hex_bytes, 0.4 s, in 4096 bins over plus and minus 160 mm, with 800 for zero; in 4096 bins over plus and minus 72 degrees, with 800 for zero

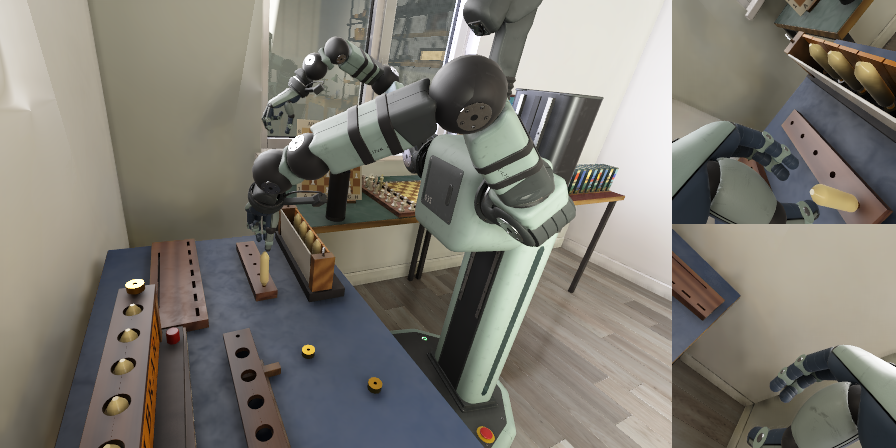R -149 172 1011, 1 100 0, -97 0 -24, 33, tips 13 16 105, 20 62 106, 6 62 105, -8 33 56. L -113 331 618, -1 100 0, 42 1 -91, 29, tips 13 -18 104, 20 -60 106, 5 -60 106, -8 -34 55. Base. Camera 463, 4 41 91, 99 -10 0

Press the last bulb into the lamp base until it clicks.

7FA7FE80180080080096C8008008008008008008008008008008008007FD803839800800800A31800800800800800800800800800800800800800800800
